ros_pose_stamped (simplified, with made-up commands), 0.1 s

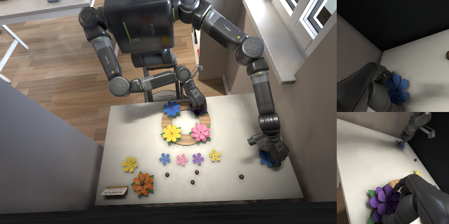R 303 246 49, 1 0 -100, 80 60 0, 38, tips 15 10 125, 15 82 125, 7 43 68, -10 41 61, -22 40 56. L 606 533 19, 0 0 -100, -87 -50 0, 49, tips 15 -3 125, 15 -90 126, 6 -44 74, -9 -40 66, -22 -39 59. Base. Camera 786 154 868, -49 -8 -87, 4 99 -12
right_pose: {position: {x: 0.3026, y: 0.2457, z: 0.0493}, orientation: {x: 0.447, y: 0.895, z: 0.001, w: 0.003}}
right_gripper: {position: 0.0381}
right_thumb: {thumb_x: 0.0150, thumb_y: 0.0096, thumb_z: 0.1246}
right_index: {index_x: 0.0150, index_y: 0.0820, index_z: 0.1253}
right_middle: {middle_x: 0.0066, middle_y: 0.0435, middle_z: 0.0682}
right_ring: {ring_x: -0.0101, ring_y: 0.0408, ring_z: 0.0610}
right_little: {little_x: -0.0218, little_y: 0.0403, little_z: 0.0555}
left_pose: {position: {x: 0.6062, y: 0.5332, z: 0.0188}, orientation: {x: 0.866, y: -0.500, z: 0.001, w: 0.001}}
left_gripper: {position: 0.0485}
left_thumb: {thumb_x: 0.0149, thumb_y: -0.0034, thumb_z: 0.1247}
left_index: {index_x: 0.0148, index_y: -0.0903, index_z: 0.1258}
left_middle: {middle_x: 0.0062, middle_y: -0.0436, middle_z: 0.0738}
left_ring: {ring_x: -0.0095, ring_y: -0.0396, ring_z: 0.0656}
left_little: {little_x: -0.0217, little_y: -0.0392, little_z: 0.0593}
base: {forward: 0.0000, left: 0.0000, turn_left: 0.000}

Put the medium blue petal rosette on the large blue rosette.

right_pose: {position: {x: 0.3026, y: 0.2459, z: 0.0495}, orientation: {x: 0.447, y: 0.895, z: 0.001, w: 0.002}}
right_gripper: {position: 0.0387}
right_thumb: {thumb_x: 0.0150, thumb_y: 0.0081, thumb_z: 0.1241}
right_index: {index_x: 0.0150, index_y: 0.0850, index_z: 0.1253}
right_middle: {middle_x: 0.0066, middle_y: 0.0435, middle_z: 0.0722}
right_ring: {ring_x: -0.0101, ring_y: 0.0408, ring_z: 0.0630}
right_little: {little_x: -0.0213, little_y: 0.0403, little_z: 0.0570}
left_gripper: {position: 0.0350}
left_thumb: {thumb_x: 0.0148, thumb_y: -0.0136, thumb_z: 0.1247}
left_index: {index_x: 0.0148, index_y: -0.0807, index_z: 0.1258}
left_middle: {middle_x: 0.0062, middle_y: -0.0436, middle_z: 0.0737}
left_ring: {ring_x: -0.0095, ring_y: -0.0397, ring_z: 0.0657}
left_little: {little_x: -0.0216, little_y: -0.0392, little_z: 0.0593}
